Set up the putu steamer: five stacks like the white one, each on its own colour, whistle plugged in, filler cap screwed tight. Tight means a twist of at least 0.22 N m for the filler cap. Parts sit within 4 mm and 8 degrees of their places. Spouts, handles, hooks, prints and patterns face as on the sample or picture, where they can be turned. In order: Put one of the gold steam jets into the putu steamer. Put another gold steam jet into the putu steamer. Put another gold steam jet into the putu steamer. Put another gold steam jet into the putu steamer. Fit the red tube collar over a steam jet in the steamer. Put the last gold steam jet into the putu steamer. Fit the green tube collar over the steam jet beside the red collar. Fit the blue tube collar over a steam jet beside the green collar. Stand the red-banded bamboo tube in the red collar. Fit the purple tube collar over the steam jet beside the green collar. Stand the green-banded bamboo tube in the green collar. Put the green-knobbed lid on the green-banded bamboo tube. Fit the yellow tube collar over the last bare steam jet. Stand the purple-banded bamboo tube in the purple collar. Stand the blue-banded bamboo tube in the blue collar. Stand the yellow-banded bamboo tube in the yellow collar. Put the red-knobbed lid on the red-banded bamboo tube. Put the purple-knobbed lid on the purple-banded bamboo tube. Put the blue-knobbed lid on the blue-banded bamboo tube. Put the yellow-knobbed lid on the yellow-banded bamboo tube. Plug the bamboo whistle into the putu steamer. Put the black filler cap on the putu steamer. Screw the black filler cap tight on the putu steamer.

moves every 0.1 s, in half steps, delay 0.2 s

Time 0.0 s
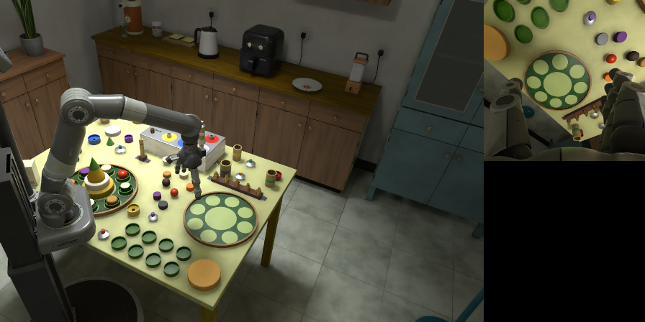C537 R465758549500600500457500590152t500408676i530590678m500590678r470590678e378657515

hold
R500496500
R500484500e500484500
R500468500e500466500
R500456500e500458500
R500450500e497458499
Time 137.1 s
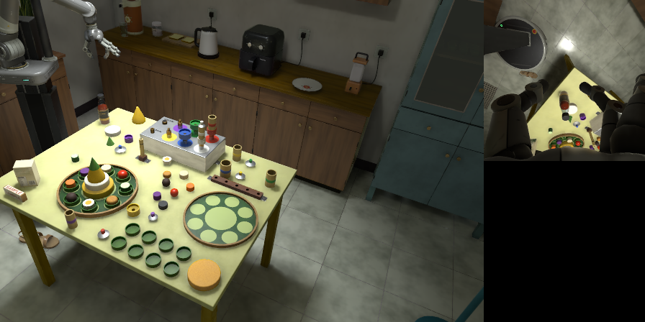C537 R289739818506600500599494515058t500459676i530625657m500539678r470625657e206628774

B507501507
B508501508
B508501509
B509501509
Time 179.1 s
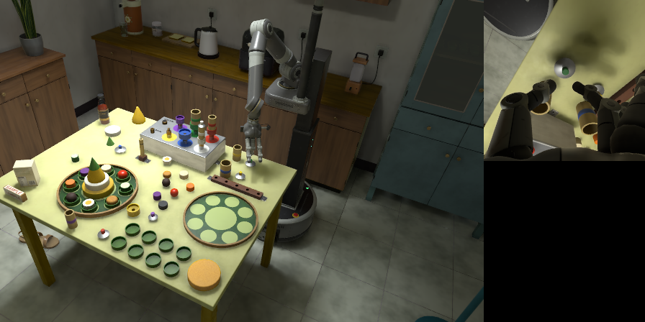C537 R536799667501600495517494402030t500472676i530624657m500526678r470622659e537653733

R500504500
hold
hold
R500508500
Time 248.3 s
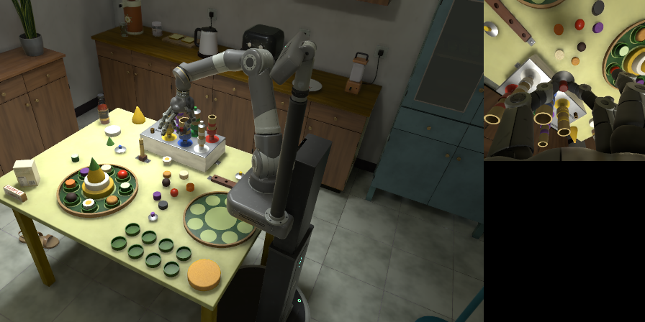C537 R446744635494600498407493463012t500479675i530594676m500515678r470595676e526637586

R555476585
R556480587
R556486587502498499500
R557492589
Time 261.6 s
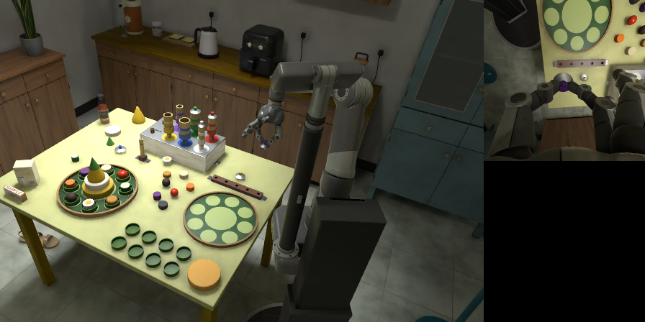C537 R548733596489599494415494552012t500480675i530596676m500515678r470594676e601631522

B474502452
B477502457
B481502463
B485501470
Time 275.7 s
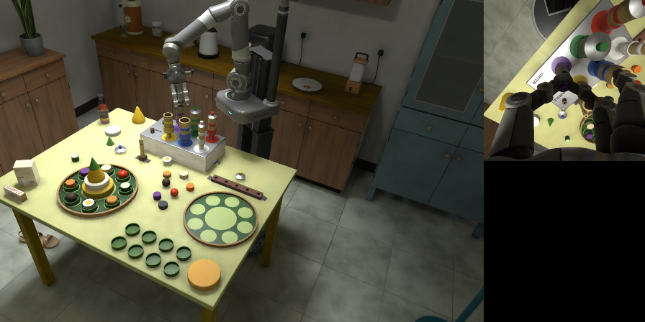C537 R431746711512599497528494404012t500480675i530596676m500515678r470595676e505623727

hold
R500502500
R500510500
R500516500
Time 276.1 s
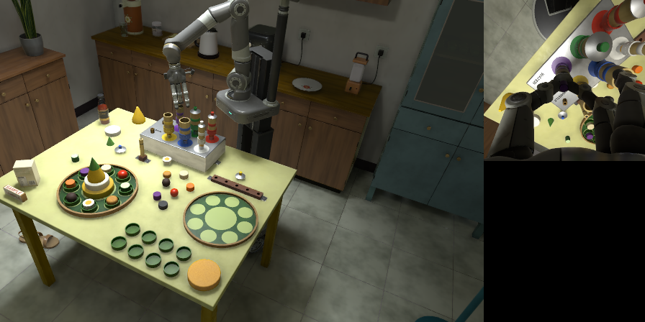C537 R432746711511599497528494404012t500480675i530596676m500515678r470595676e505623727

R498516501
R498514501
R500512500
R502512499
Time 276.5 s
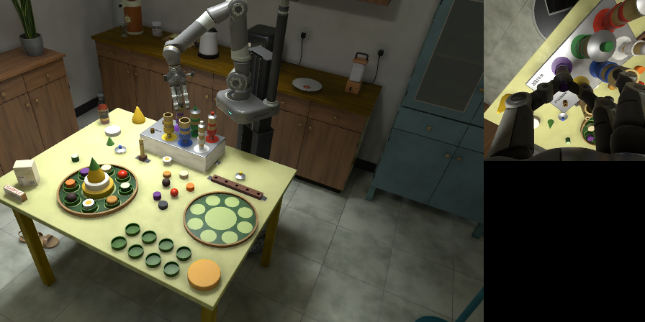C537 R431749711511599497528494404012t500480675i530596676m500515678r470595676e503623727

R501514497
R501518497t500505499i500499501m500487495
hold
Rt500507498m500488495
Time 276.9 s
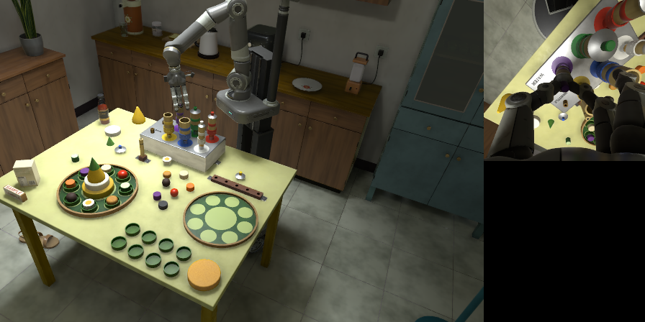C537 R431751711511599498528495404012t500481674i530596676m500517678r470595676e502623728

hold
hold
hold
Rt500505498m500492497
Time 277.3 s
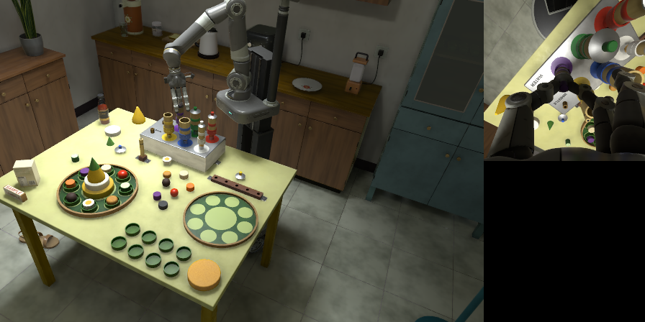C537 R432752711511599497528494404012t500480675i530595677m500515678r470595676e501624728

Rt500502499m500497499
R500500500t500499500m500501500
R499496498t500498500m500502500
R495486498t500497500m500503500
R488476497t500496500m500504500
R474476490498500501500t500494500i500515492m500507500r500514492
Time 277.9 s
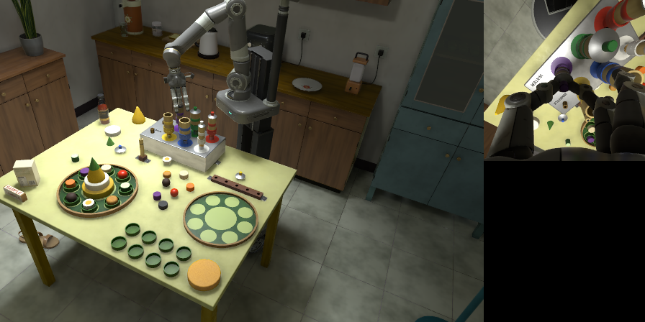C537 R431752710511599497528494404016t500479675i530595677m500518678r470595676e501624728

R458482484i500521488r500520489
R438498479499500503500i500520487r500520488
R424514472i500515488m500502500r500517488e422516522
R416530469499500503500i500509492r500511491e406524524
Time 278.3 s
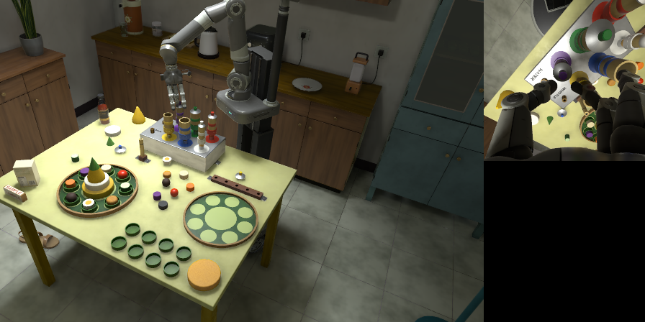C537 R426747708511599497528494404027t500474675i530607670m500524678r470606670e499624728

R414540468500502504500i500511491r500507494e403530519
R416548468500500504500r500504497
R418550469498500505500
R417554471i500503497
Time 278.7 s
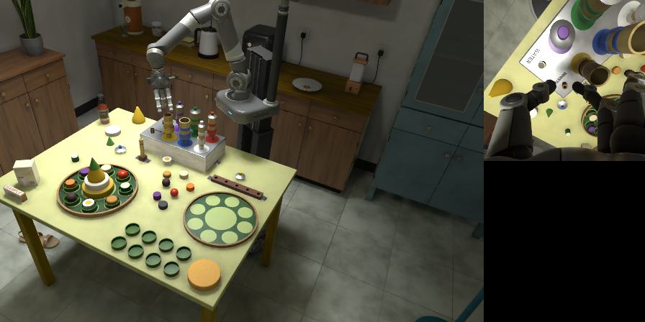C537 R408753702509600496527494404030t500472675i530619662m500525678r470622659e479629733

R417556471498500505500
R419556470i500502498
R421556470498500505500
R421558470499500507500
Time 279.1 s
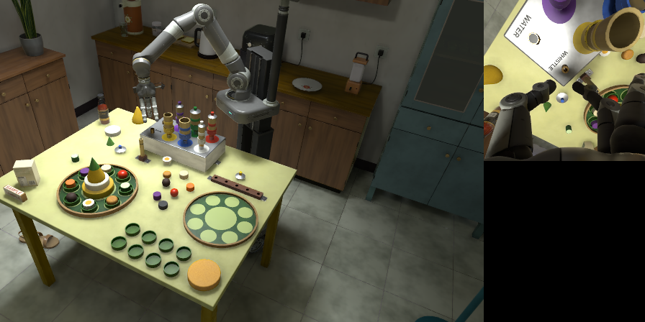C537 R389765695508600496527494404030t500472675i530622659m500525678r470625657e458640733

R422560471
R422560471500500504500
R422560471498500505500
R424564472499500507500
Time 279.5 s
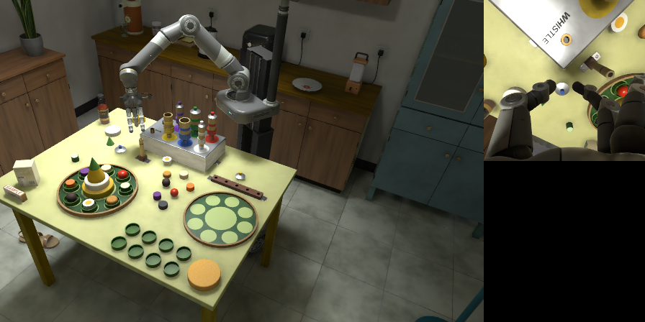C537 R372778689506600495527494404030t500472675i530623659m500525678r470625657e442654729

R430566474
R445566479
R460562485500500504500
R479548492
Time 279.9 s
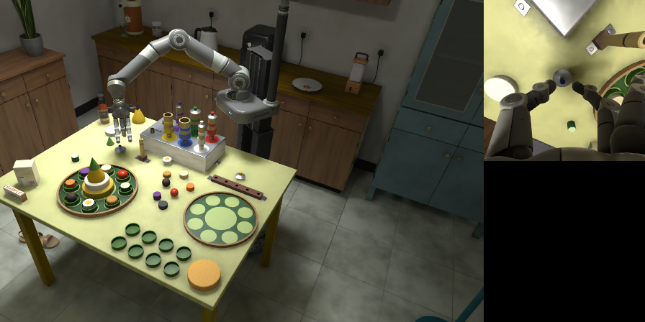C537 R355792682504600495527494404030t500472675i530623659m500525678r470625657e429672723

R492532497
R497516499
hold
R500500500498500501500
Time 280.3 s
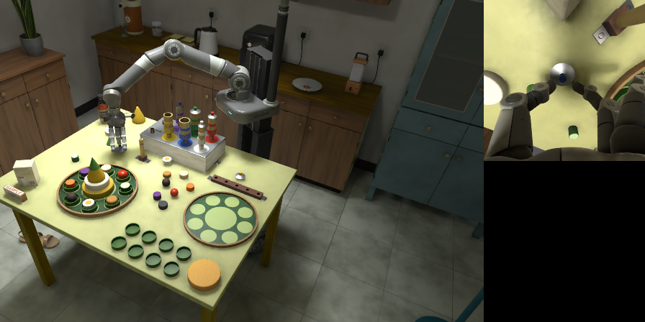C537 R350803680502600495527494404030t500472675i530623659m500525678r470625657e424682720

hold
hold
R500508500
R501518502t500499500i500502498
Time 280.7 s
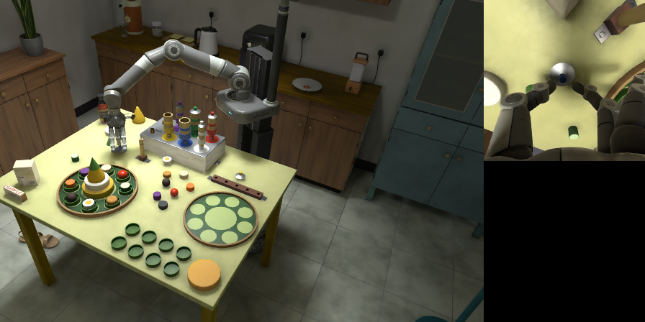C537 R349804680502600494527494404030t500472675i530623659m500525678r470625657e424682721

R501530502t500502500i500501499m500495499r500499501
R500534500i500502498m500497500r500500499
R500528500t500504500m500496500
R500520500t500504501m500496501r500501499
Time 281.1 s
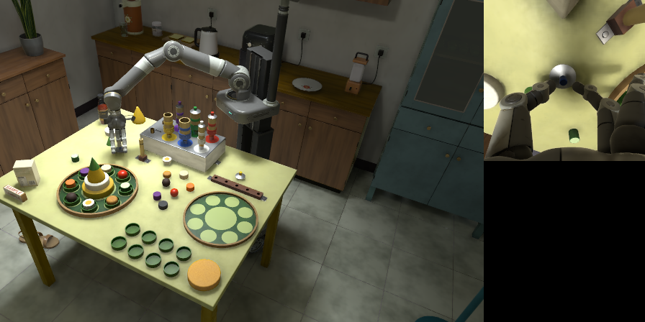C537 R349808681502600494527494404029t500472675i530622659m500525678r470624657e423685720

R500510500t500504500m500496500
Rt500504500m500495500
Rt500505500m500495500
Rt500505500m500495500
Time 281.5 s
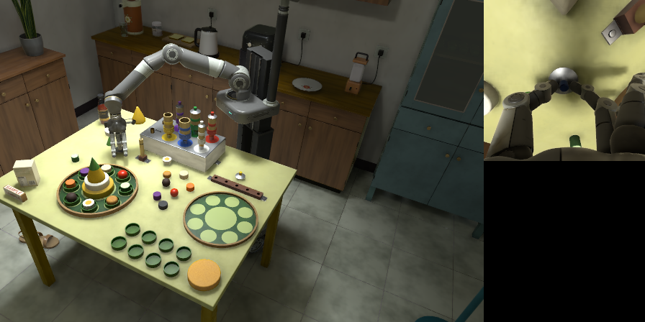C537 R349812681502600494527494404020t500476676i530622660m500520678r470621660e422688720

Rt500501500m500499500
Rt500502499i500502498m500495498r500502498
R500498500t500505498i500499500m500491496r500499501
R500488500t500507497i500495504m500488495r500494505
R502472499i500493506r500491507
R506450499t500508498i500494504m500488496r500491507
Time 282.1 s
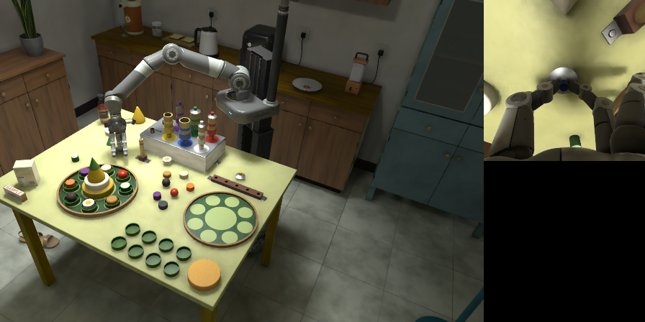C537 R349812681502600494527494404014t500479676i530620661m500516678r470622660e422687720

R513432499t500507498i500496503r500492506
R525416498i500496503r500492505
R539410498i500494504r500495503
R549412498i500497502r500496502
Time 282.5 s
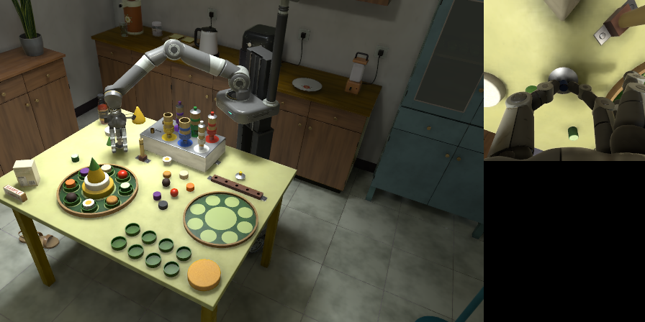C537 R351802680501600494527494404012t500480676i530611668m500515678r470612667e425680721

R556416497r500495503
R561418495i500499500r500494503
R566422495
R572426494i500498501r500496502
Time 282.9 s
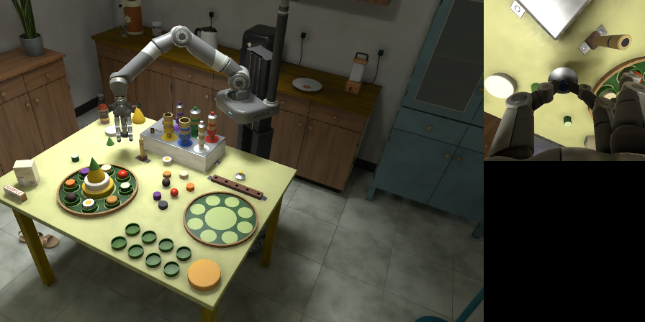C537 R361783680501600494527494404012t500480676i530607671m500515678r470605671e435662723

R575430495i500495502r500496502
R576432495
R578434494i500495502r500497501
R582438492i500494503r500497501
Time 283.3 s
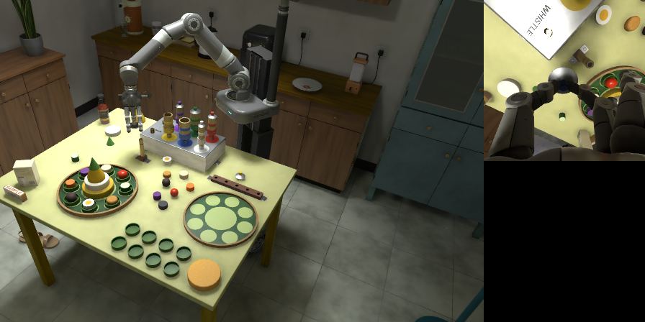C537 R376766678501600494527494404012t500480676i530604672m500515678r470599674e450647725

R584442493
R587446494499498498500
R589450493
R591454492
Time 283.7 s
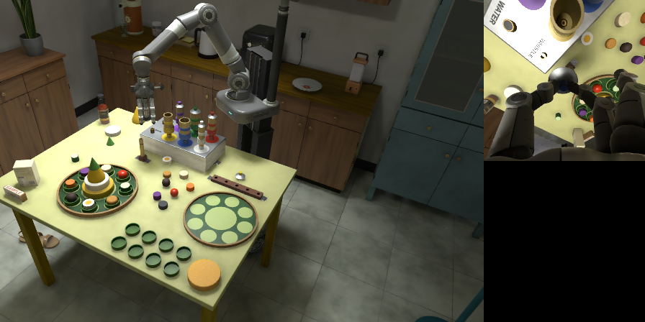C537 R394752677501600494527494404012t500480676i530597675m500515678r470595676e467634726

R593460494501500497500
R597468492
R597476492
R594488491
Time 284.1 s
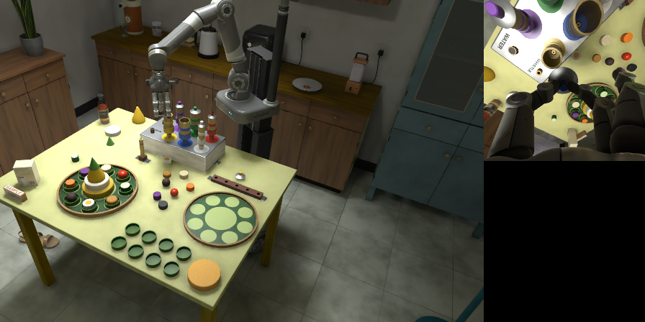C537 R414742676500600494528494404012t500480676i530595676m500515678r470595676e488626725

R590502491
R572516494
R553526496
R531528497
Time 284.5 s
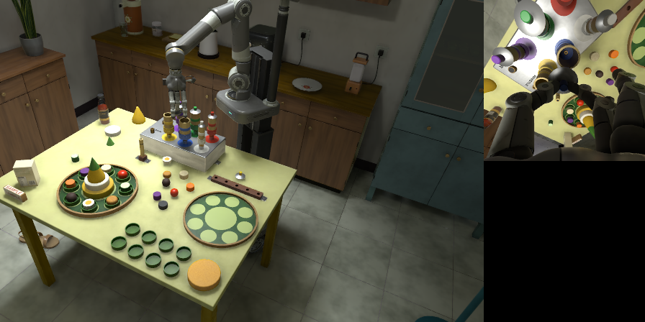C537 R435740674501600494528494404012t500480676i530595676m500515678r470595676e508623724

R514526498
R504516500499498498500
hold
hold
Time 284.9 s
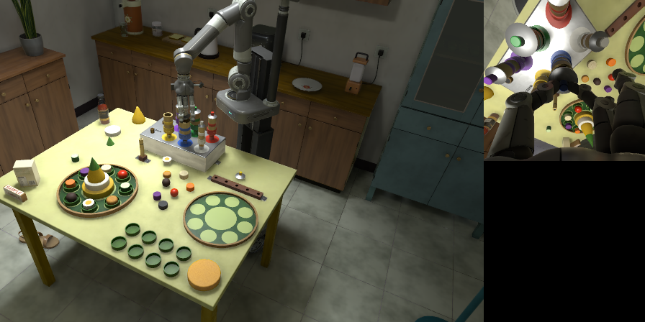C537 R443746673501600494528494404012t500480676i530595676m500515678r470595676e512623723

hold
R499508498
R499516498
R499518498
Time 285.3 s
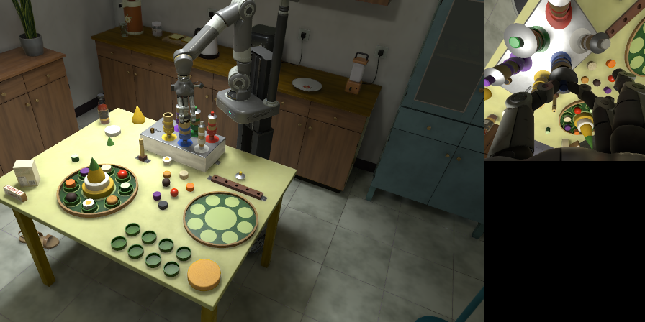C537 R443746673502600494528493404012t500480676i530595676m500515678r470595676e511623723

R500514500
R500510500
R500508500
R500510500
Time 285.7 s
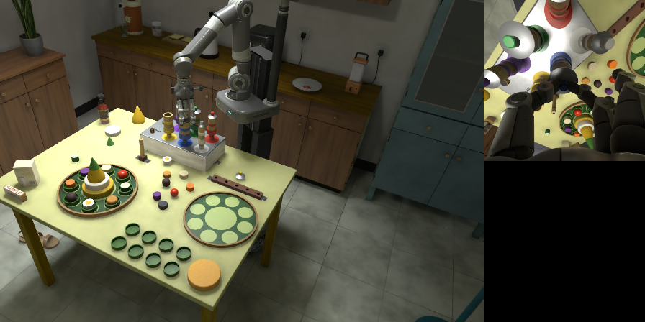C537 R443750673502600494528493404012t500480676i530595676m500515678r470595676e508623723

R501510502
hold
R501504502
hold
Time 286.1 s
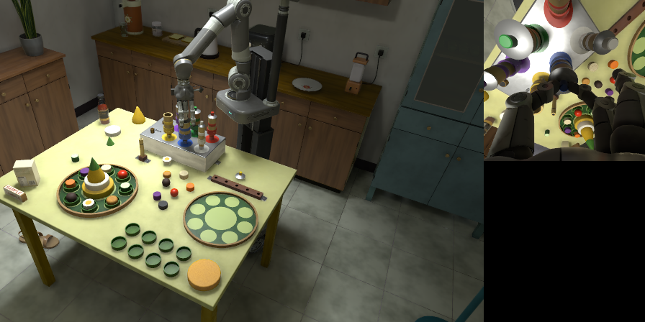C537 R443752673502600494529493404012t500480676i530595676m500515678r470595676e506623723

hold
Rt500504499m500494498
R501502502t500501500m500499500
R500500500t500498500m500501500
R500498500t500497500m500502500
R503486497t500496500m500503500
R508472492t500492500i500508496m500509500r500508496
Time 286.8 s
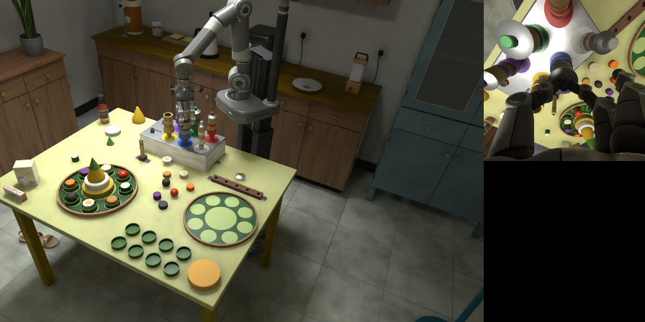C537 R443752673502600494528493404015t500479676i530595676m500517679r470595676e506623723

R519460478i500517491r500517491
R529454463t500496500i500522486m500505500r500517490
R544460447t500499500i500518487r500516489
R557470437r500514490e532502492
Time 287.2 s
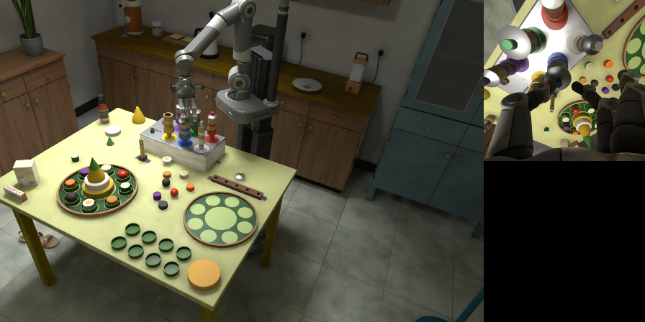C537 R446745670502600493528493404030t500472676i530607670m500525678r470607670e511623723

R568486432i500508494r500511492e525502493
R576502435500502500500i500505496
R579518441r500502498
R581530446r500501499
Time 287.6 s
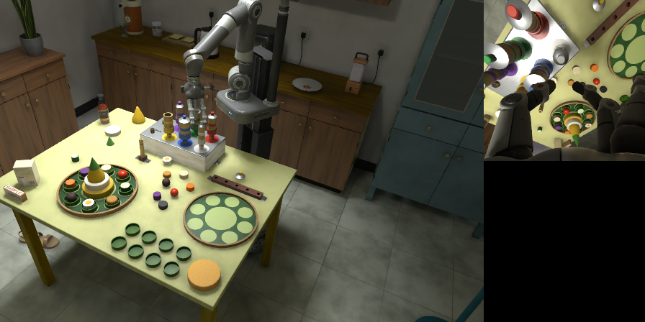C537 R460740656501600494528494404031t500471676i530623659m500525679r470623658e519623722

R580542454499500498500r500503497
R579550461
R577558466
R577564472
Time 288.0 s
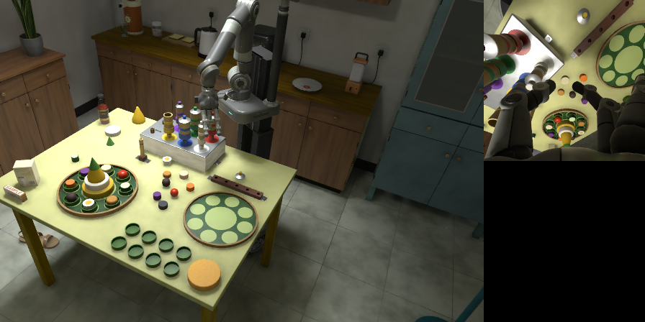C537 R478747644501600495527495404031t500471676i530624657m500525679r470622659e516623721

R573568476
R571574482e407520454
R568578485e407530438
R565578489e417538427
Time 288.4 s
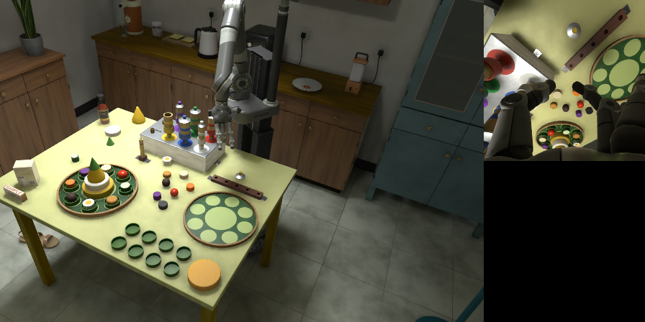C537 R494761639501600495527495404031t500471676i530624657m500525679r470622659e500625716

R564580491497502499500e432544416
R560582493e453548409
R554582498e484544409
R548578500e512538414
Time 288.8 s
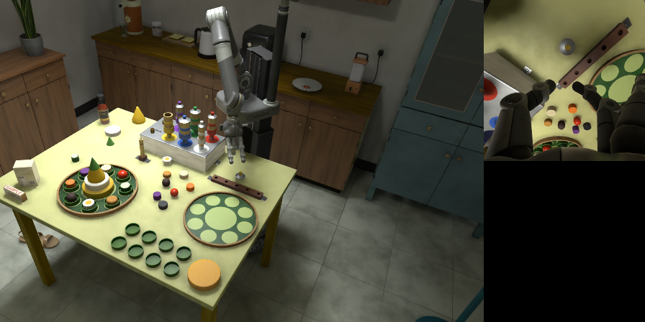C537 R509779636502600494526494404031t500471676i530624657m500525679r470622659e482633700

R543574503e528536420
R537570503
R523554503
R514536502
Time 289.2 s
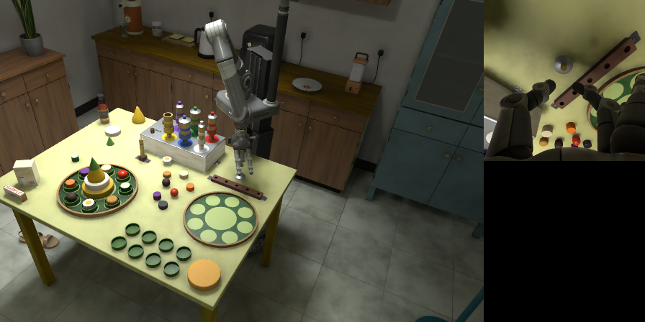C537 R520797636502600494526494404031t500471676i530624657m500525679r470622659e482642680

R505520502
hold
R500500500
hold
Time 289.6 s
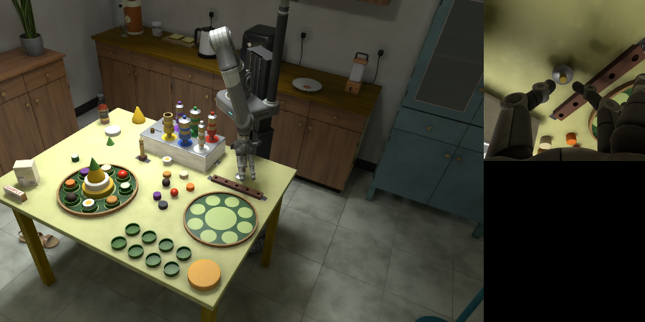C537 R522804636502600494526494404031t500471676i530624657m500525679r470622659e487647671

hold
R500506500
R500516500t500502500m500499500r500502498
R500526500r500503497
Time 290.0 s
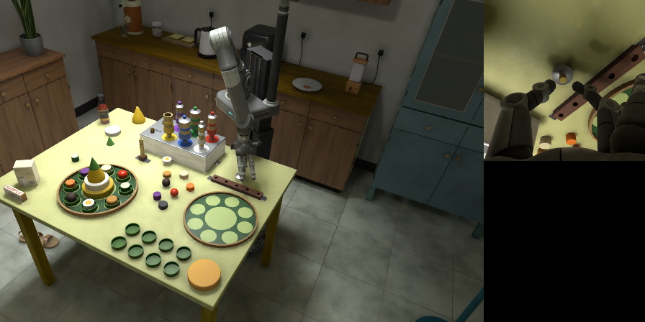C537 R523804636502600494527494404031t500471676i530624657m500525679r470622659e487647671

R500532500t500502500m500497500r500503498
R500530500t500505500m500494500
R501522502t500505500m500494500
R500512500t500505500m500494500
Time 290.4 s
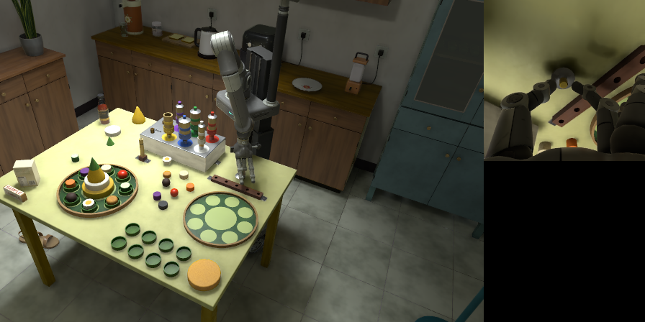C537 R523810636502600494527494404027t500473676i530624657m500524679r470623659e489650666

Rt500505500m500494500
Rt500505500m500494500
Rt500501500m500497500
Rt500503499i500499501m500494498r500499501
Rt500506497i500495504m500490495r500494505
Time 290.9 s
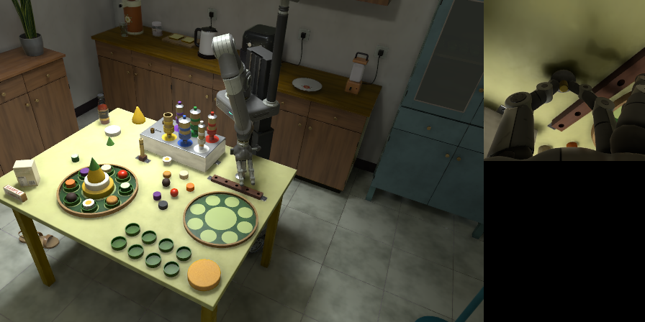C537 R523812636502600494526494404014t500479676i530624657m500517679r470625657e491652663

Rt500508497i500493506m500487494r500493506
R498490501t500508497i500492506r500492506
R496474500t500509497i500492506r500492506
R485454500i500492506r500492506
R471436500i500492505r500492505
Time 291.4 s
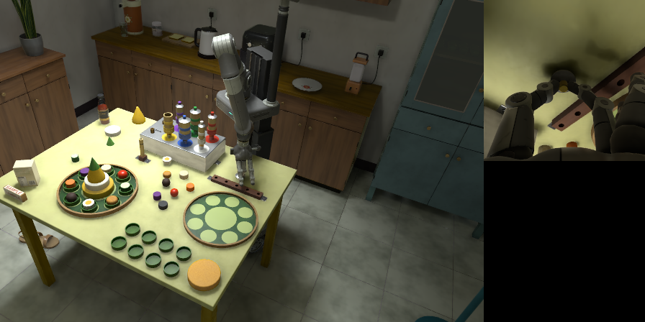C537 R523812636502600494527494404013t500479676i530618663m500515678r470618662e491651664

R460422498t500508497i500492505r500492505e463454580
R452414500i500492505r500492505e482446591
R445410500i500492505r500492505e502444598
R442410502i500492504r500492504e517448597
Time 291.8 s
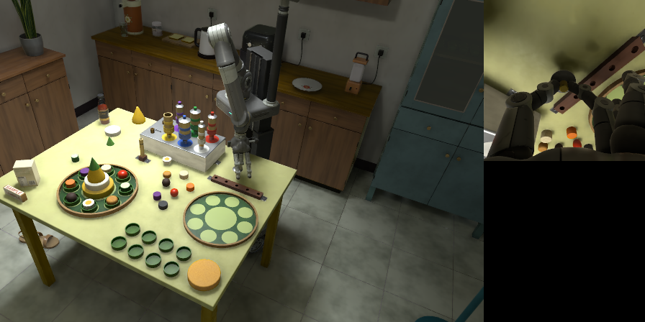C537 R517798636501600493526493404012t500480676i530608670m500515678r470608669e485643677

R435414502r500493504e532454593
R432418504i500496502r500494503e546462584
R431420507i500496501e549468575
R428422510e546476565
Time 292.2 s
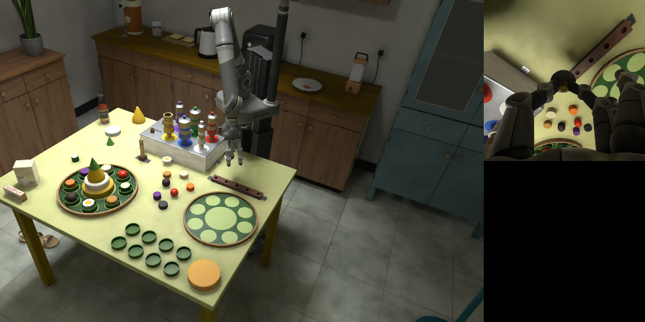C537 R504779636501600493527493404012t500480676i530598675m500515678r470599674e488631699

R421426515
R419430519
R416436522503498501500
R414442527
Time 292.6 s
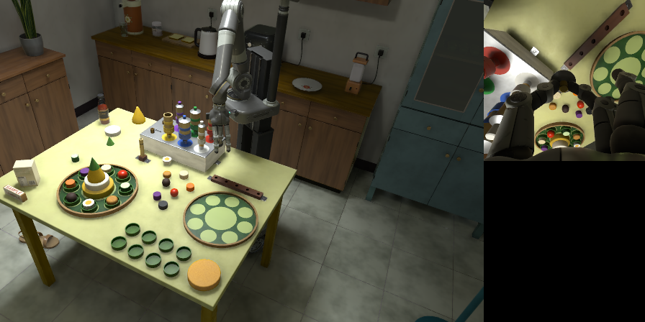C537 R488761639502600493527493404012t500480676i530594676m500515678r470595676e500625715

R412446533
R410452540
R410460544
R411466546
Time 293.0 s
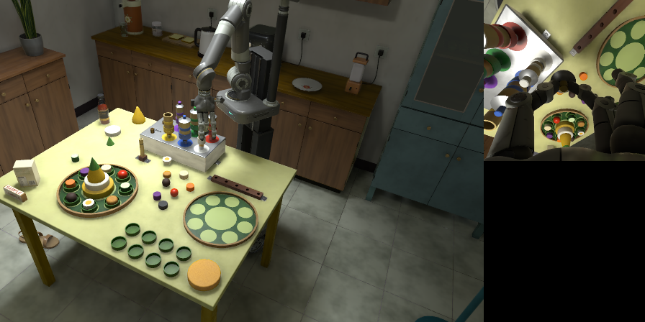C537 R469748645502600494528493404012t500480676i530594676m500515678r470595676e508623720

R412472554
R413478561500500500500
R415486564
R418494567
